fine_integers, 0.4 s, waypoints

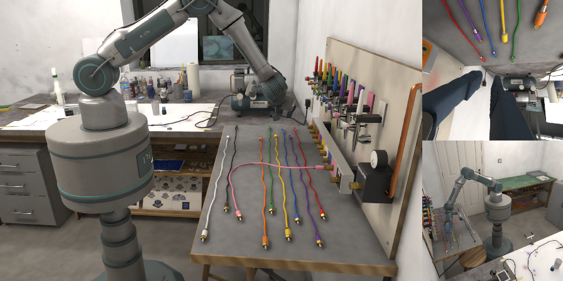R 662 299 968, 21 77 -61, -90 39 18, 21. Base. Camera 545 -966 1363, -14 91 -38, 99 13 -4
66189,29872,96784,-12023,20271,8062,2128,0,0,0

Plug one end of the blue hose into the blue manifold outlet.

66706,37218,91569,-15077,18775,9180,2129,11,-6,0
